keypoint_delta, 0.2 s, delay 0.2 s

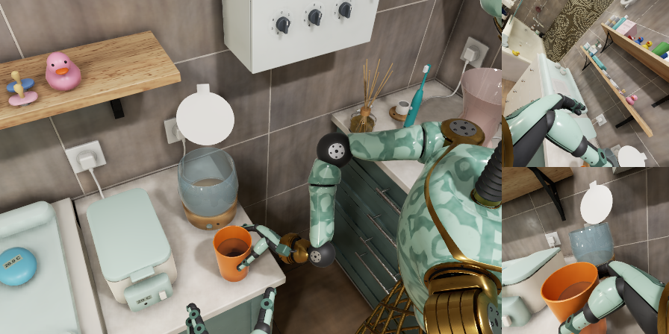R -35 789 518, -84 50 -19, -22 0 98, 80, tips 13 -5 105, 18 91 104, 3 83 105. L -26 470 230, -10 3 99, 96 -26 10, 81, tips 13 10 103, 18 -89 104, 3 -89 105. Camera 872, 0 71 71, 100 0 0

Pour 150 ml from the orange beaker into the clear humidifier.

R500500499495500520504500482t500516502i500489503m500494500 L500500500
